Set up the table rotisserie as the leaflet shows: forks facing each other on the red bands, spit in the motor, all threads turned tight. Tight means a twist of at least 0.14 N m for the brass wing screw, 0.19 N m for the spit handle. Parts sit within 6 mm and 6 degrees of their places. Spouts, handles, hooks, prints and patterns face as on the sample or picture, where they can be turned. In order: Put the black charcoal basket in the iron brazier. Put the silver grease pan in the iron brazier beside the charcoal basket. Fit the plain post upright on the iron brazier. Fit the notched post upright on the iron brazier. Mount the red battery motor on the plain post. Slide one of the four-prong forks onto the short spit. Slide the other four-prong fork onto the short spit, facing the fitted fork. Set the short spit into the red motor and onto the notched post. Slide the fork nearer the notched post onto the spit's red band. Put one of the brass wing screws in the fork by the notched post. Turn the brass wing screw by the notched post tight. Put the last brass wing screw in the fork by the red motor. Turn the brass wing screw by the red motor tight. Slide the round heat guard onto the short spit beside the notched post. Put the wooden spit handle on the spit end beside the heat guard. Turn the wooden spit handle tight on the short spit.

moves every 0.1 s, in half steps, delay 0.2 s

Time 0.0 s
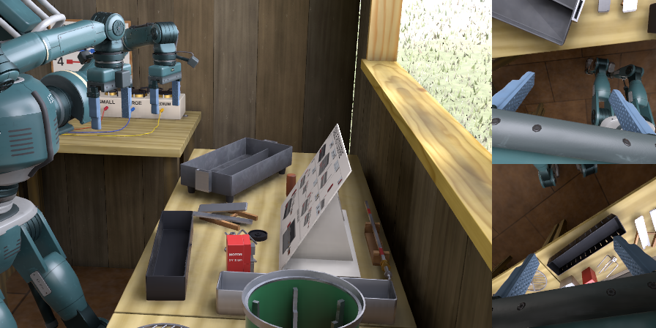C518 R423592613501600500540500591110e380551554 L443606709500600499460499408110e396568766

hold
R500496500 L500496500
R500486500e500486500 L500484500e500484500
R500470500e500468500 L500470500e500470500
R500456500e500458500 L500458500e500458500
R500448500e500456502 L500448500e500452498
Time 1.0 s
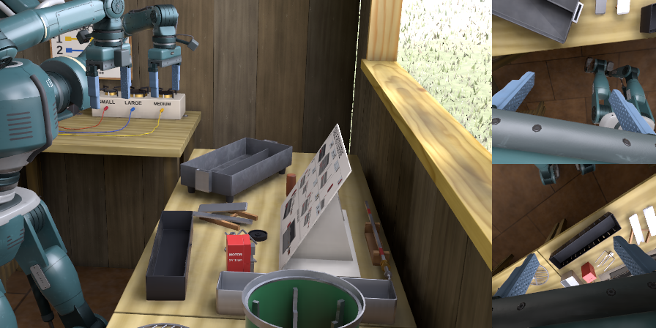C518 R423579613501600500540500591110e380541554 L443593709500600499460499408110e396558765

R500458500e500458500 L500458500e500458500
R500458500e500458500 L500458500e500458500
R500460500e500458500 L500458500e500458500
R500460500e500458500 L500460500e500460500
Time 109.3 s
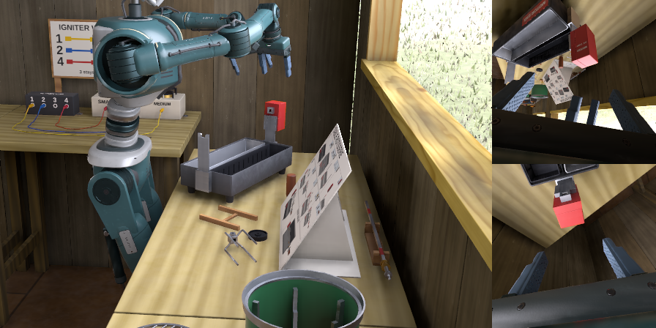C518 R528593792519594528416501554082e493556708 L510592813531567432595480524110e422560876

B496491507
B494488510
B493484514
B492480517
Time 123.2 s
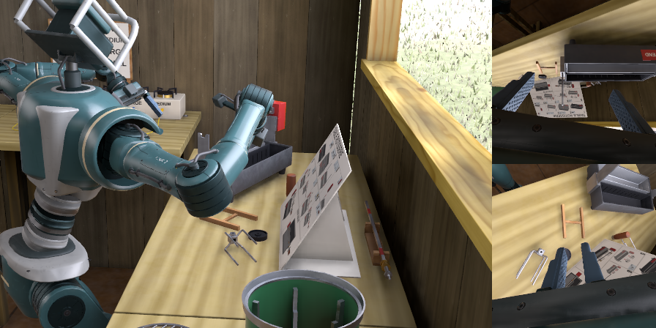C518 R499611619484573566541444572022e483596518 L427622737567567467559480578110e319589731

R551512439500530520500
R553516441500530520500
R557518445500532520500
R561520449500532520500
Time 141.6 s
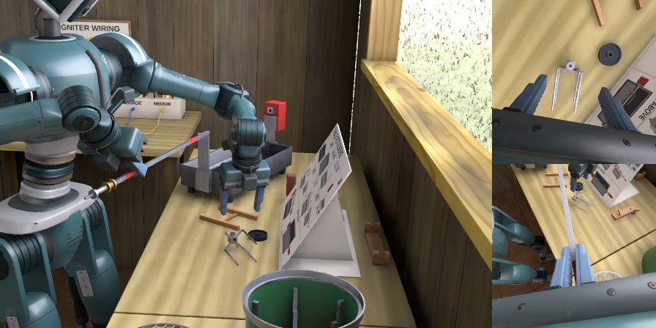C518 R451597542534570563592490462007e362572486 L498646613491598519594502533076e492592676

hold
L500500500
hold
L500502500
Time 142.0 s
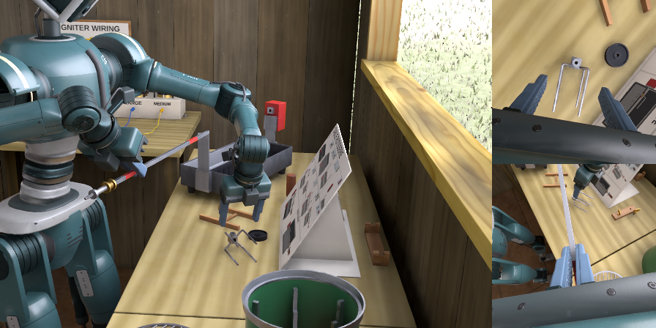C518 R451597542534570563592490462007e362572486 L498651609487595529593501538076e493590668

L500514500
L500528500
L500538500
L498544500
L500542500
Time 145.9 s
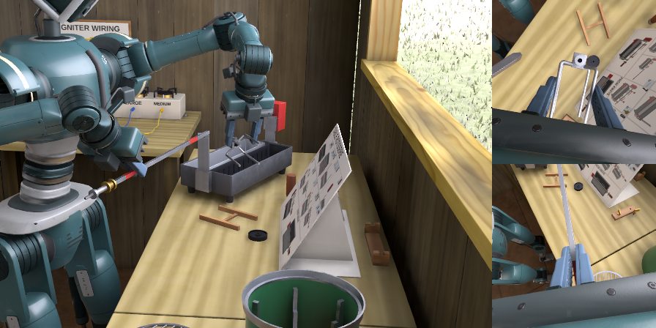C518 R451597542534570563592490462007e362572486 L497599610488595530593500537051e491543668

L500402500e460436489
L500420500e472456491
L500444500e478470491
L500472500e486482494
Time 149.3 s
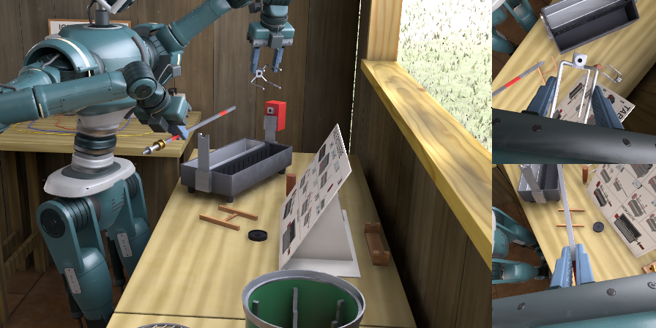C518 R466597609534570563592490461007e376572553 L512571677488594530593500537051e495522732

B495525500
B496521500
B497518500
B498515500
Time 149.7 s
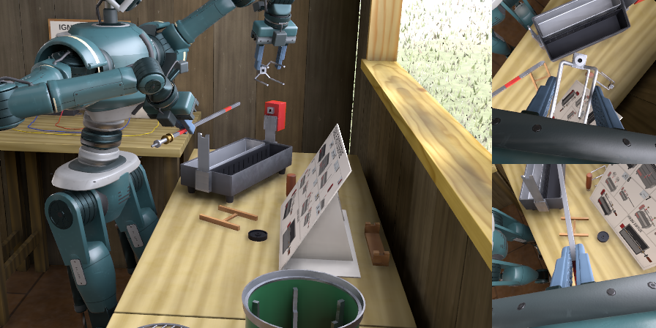C518 R468597621534570563592490461007e379572565 L515571689488594530593500537051e497522744

B498512500
B498508500
hold
hold
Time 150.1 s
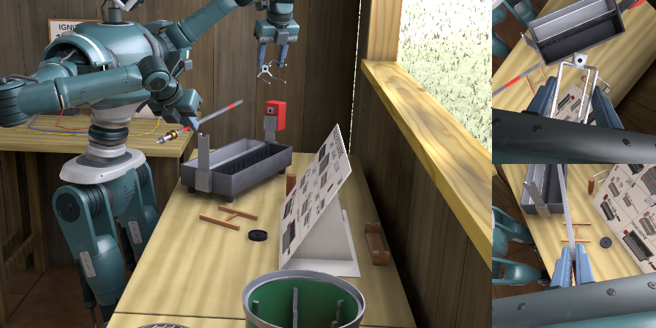C518 R470597628534570563592490461007e381572572 L516571696488594530593500537051e499522751

hold
hold
hold
hold
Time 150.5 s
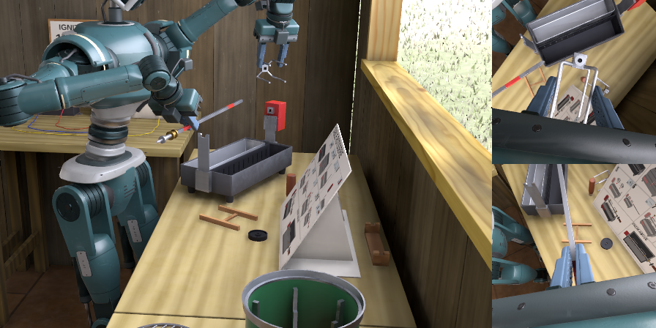C518 R470597628534570563592490461007e381572572 L516571697488594531593500537051e499522752

hold
L498498500500498500500
L490496502500492500500
L480492504500484500500
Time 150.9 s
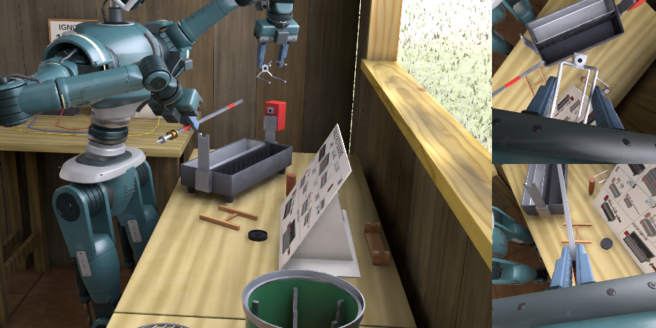C518 R470597629534570563592490461007e381572572 L516571697488594531593500537051e499522752

L468488507500474500500
L458484507500466500500
L454484507500462500500
L454484509500462500500
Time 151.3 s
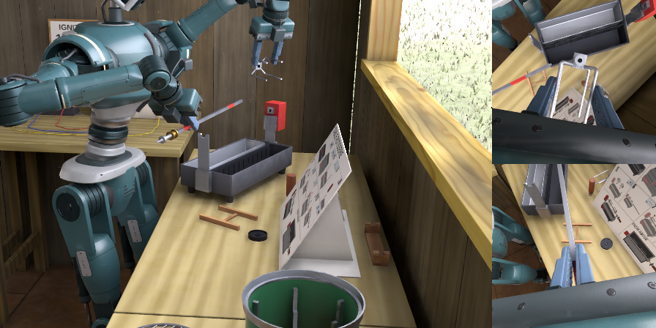C518 R470597629534570563592490461007e381572573 L512569698485594529588500547051e498521754

L454484509500462500500
L454482509500462500500
L454482509500462502500e477478529
L456484511500460502500e475480531
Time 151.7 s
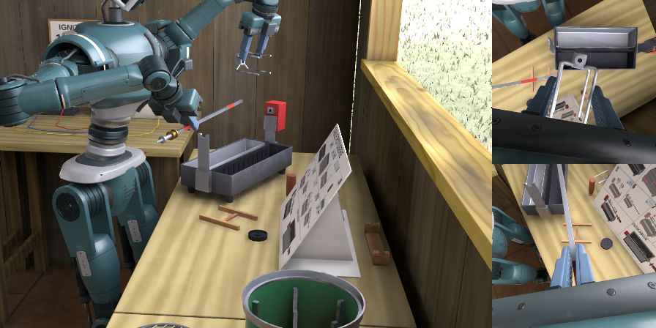C518 R470597629534570563592490461007e381572573 L501566700476595522569500572051e495518760

L460486513500460500500e475484535
L462488515500462500500e477486537
L464488519500462500500
L465490521500462500500
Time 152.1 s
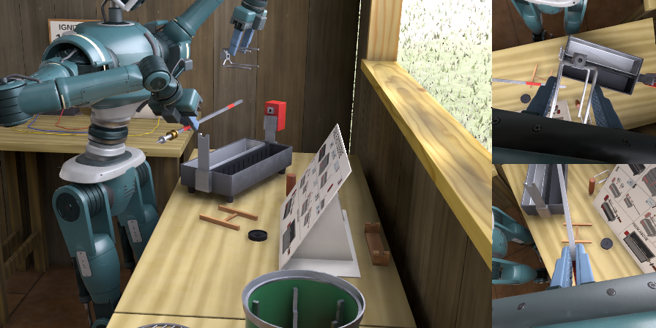C518 R470597629534570563592490461007e381572573 L492563702471595514545500589051e490514767

L469494527500462500500
L475498531500462500500e493518556
L485504532500462500500e509536558
L495510528500462502500e509534552
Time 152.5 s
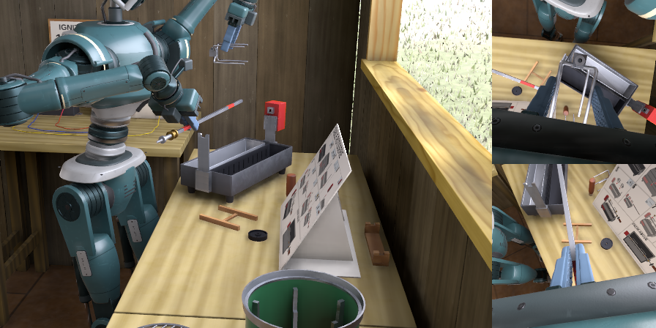C518 R470597629534570563592490461007e380572573 L485561707468595505518501598051e485512776

L503516522500462502500e503528544
L508522516500462500500e505532540
L514526512500462500500e505530534
L518530512500462500500e507532532
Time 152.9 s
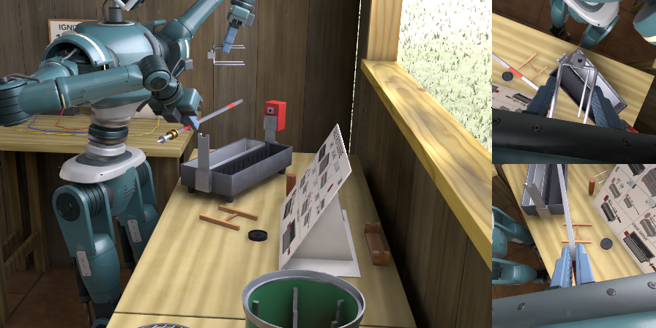C518 R470597629534570563592490461007e380572573 L485564713467594496490501600051e486518788

L522532509500462500500e509534530
L524534507500462500500
L526536505500462500500
L528536503500462500500e501526522
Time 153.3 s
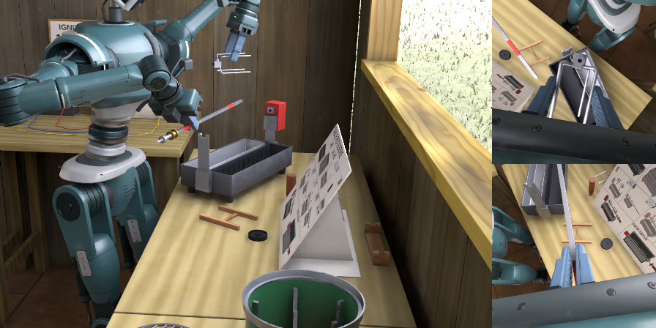C518 R470597629534570563592490461007e380572573 L489570715470594486463502593051e487526795

L528536503500462498500e506534520
L530538503500462500500
L530536503500462500500
L530538503500462500500e502524518
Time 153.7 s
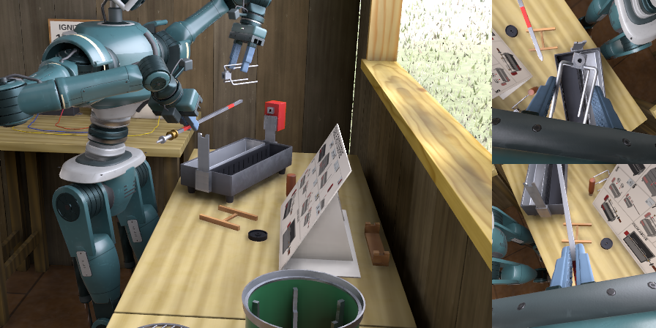C518 R470597629534570563592490461007e380572573 L495578716475594478438502579051e488532800

L530538505500462498500e506532518
L530538503500462500500
L528538499500462500500
L524536495500464500500
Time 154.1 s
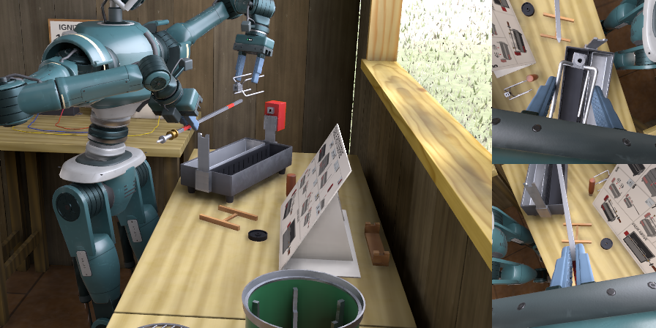C518 R470597629534570563592490461007e381572573 L501586716482594471419502558051e489537804

L510522484500478500500e510512496
L497508476500490500500e514504486
L492502480
hold
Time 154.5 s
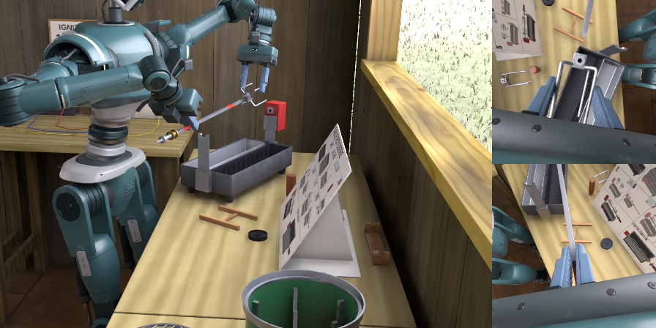C518 R470597629534570563592490461007e380572573 L505592714488594468408502540051e490540804

hold
hold
L494498488498500498500
L489498476498500496500
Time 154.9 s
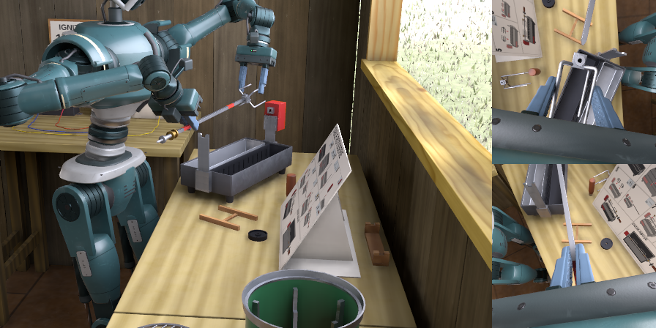C518 R470597629534570563592490461007e381572573 L504592712488594468408502539051e491540803

L487498476
L490498482
hold
L498500498498500500500
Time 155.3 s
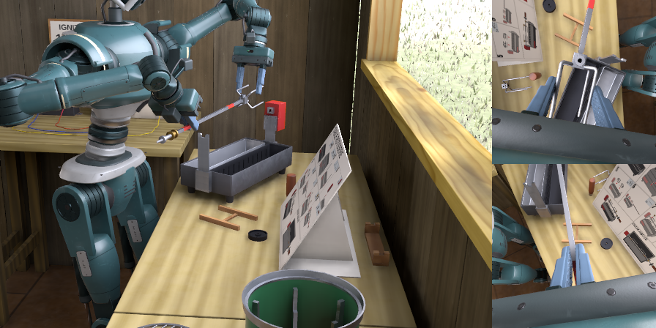C518 R470597629534570563592490461007e381572573 L502592708490594467408504539051e492538800

hold
hold
L496498490
L491498476
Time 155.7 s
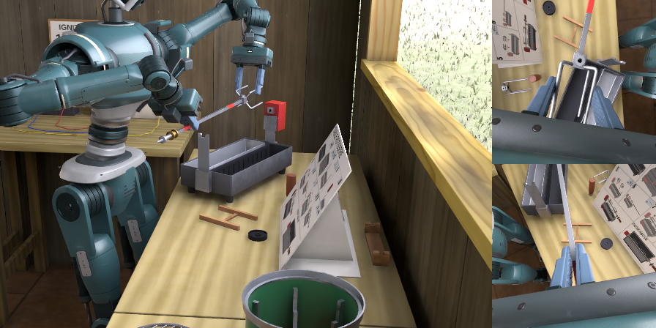C518 R470597629534570563592490461007e381572573 L502592707490594466408504539051e492538800

L483498460
L477500449
L475500443
L475500443
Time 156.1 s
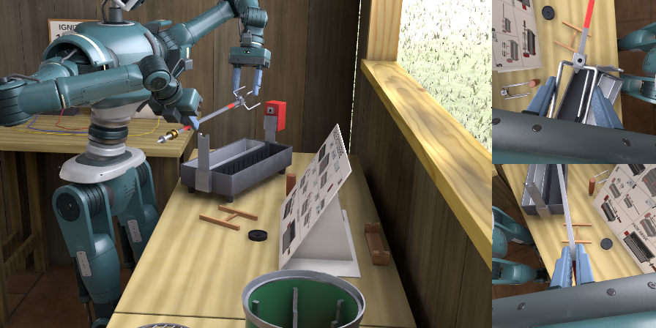C518 R470597629534570563592490462007e381572573 L499592701490594467408504539051e494535795

L477498443
L477498443e509472442
L475500443
L475500445
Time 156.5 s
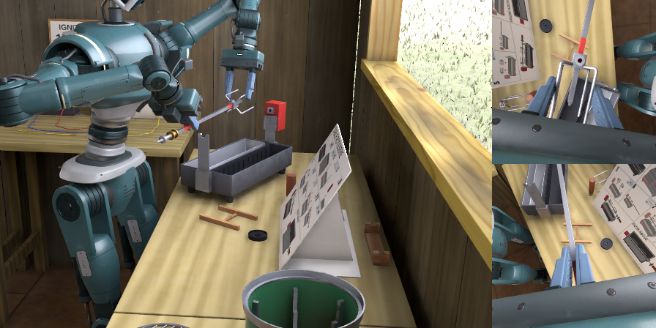C518 R470597629534570563592490461007e381572573 L494592689489594467408503539051e498530784

L477500445
L477498445
L475498443
L475500443498500498500
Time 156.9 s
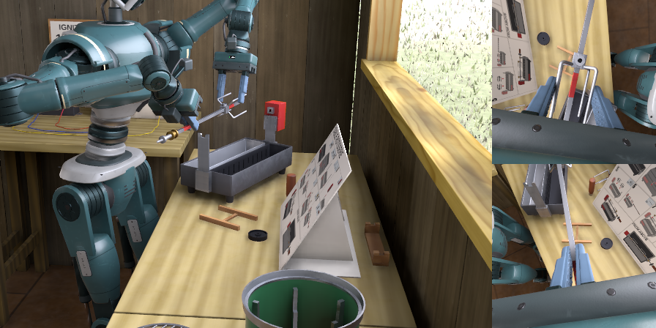C518 R470597629534570563592490461007e381572573 L489593677489594467408503539051e499525771

L475500443
L477500445
L477498445
L475498443e481484440
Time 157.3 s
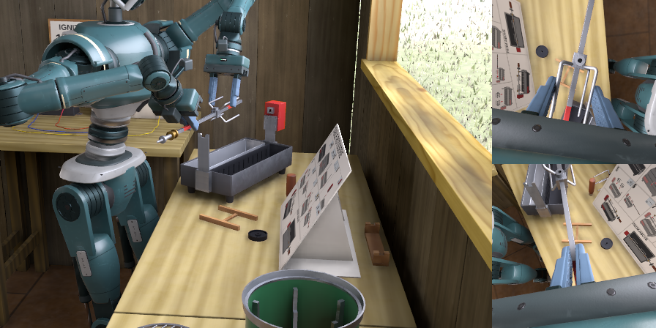C518 R470597629534570563592490462007e381572573 L483593665490594466408504539051e499522758

L475498443e467472437
L475498443e461470437
L477498445e465476439
L477500447e465482443
